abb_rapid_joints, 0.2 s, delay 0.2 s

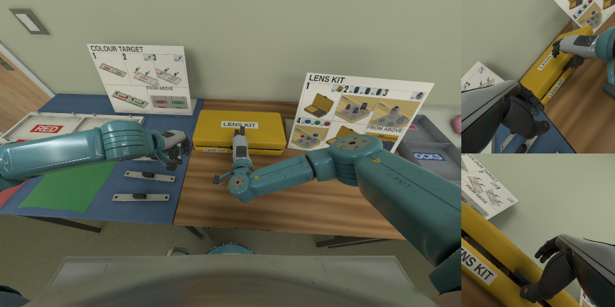R joints 70 13 -116 97 -24 -99 116, 529 -32 79, 74 -4 -67, 67 -4 74, 61, tips 15 7 124, 21 83 125, 4 83 125. L joints 69 54 -78 134 37 -76 65, 425 160 130, 0 0 -100, -96 27 0, 21, tips 15 -29 124, 21 -65 125, 4 -65 125. Torso joints 311. Base. Head 0 55. Camera 139 0 555, 57 0 -82, 0 -100 0
T_ROB_R: MoveAbsJ [70.3,12.7,-116.1,97.5,-23.7,-98.5,116.1], vmax, fine, tool0;
T_ROB_R: g_MoveTo 61.2;
T_ROB_R: Set_thumb [15.1,7.1,124.3];
T_ROB_R: Set_index [21.2,83.4,125.4];
T_ROB_R: Set_middle [3.8,83.3,125.3];
T_ROB_L: MoveAbsJ [68.9,54.4,-78.4,134.0,37.3,-75.7,65.4], vmax, fine, tool0;
T_ROB_L: g_MoveTo 21.3;
T_ROB_L: Set_thumb [14.7,-28.8,123.9];
T_ROB_L: Set_index [21.1,-65.1,125.5];
T_ROB_L: Set_middle [4.2,-65.1,125.1];
Set_torso [310.8];
Set_base [0.0,0.0,0.0];
Set_head [-0.1,55.0];

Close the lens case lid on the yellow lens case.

T_ROB_R: MoveAbsJ [67.3,12.5,-115.3,94.1,-26.2,-96.6,116.6], vmax, fine, tool0;
T_ROB_R: g_MoveTo 55.1;
T_ROB_R: Set_thumb [15.1,12.9,124.3];
T_ROB_R: Set_index [21.2,83.6,125.4];
T_ROB_R: Set_middle [3.9,83.5,125.3];
T_ROB_L: g_MoveTo 21.2;
T_ROB_L: Set_thumb [14.7,-29.1,124.2];
T_ROB_L: Set_index [21.2,-65.3,125.6];
T_ROB_L: Set_middle [4.3,-64.7,125.2];
Set_base [0.0,0.1,0.0];
Set_head [0.0,55.0];
